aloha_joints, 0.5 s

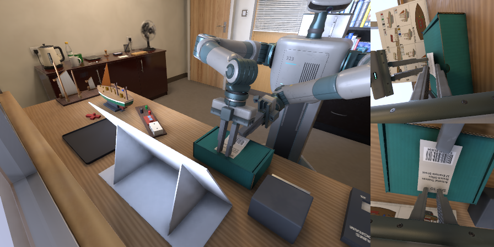R joints 102 13 -99 73 -86 82 -120, 736 -33 85, 17 0 -99, 0 100 0, 22. L joints 103 11 -120 130 17 -94 37, 623 -28 96, 92 -18 -34, -34 0 -94, 14. Torso joints 517. Base. Camera 1184 205 492, -63 -58 -52, -67 74 -1
[1.806, 0.187, -2.100, 2.272, 0.305, -1.641, 0.650, 0.11, 1.772, 0.229, -1.729, 1.280, -1.504, 1.433, -2.096, 0.17, 0.517, 0.000, 0.000, 0.000]

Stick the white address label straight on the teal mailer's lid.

[1.763, 0.128, -2.095, 2.368, 0.334, -1.786, 0.709, 0.11, 1.779, 0.226, -1.747, 1.278, -1.491, 1.420, -2.098, 0.17, 0.517, 0.000, 0.000, 0.000]
